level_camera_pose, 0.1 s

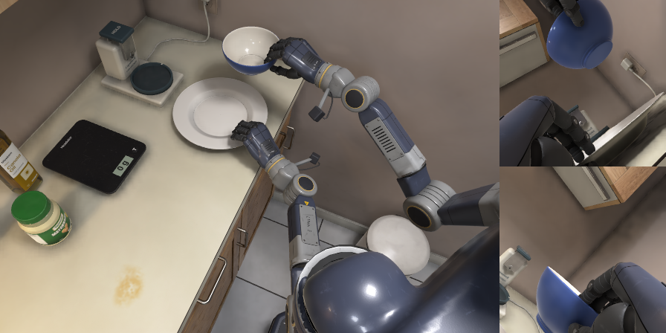R 84 638 708, -55 63 54, -56 -76 32, 3, tips 15 35 124, 22 55 124, 5 52 125, -12 57 122, -26 63 109. L 19 807 628, -58 51 64, 29 86 -43, 5, tips 15 -30 124, 21 -50 123, 3 -49 123, -12 -48 121, -27 -51 109. Camera 837, 4 84 54, 100 -5 0
R521660427445563554444424532003t500500500i500500500m500500500r500500500l500500500 L505702407442551564529586457005t500500500i500500500m500500500r500500500l500500500

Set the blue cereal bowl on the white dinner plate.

R521659427444563554444423532000t500528487i499489495m500496498r501496498l501498500 L506701406442552564529585457017t500505499i500488501m500487501r500484501l499485501
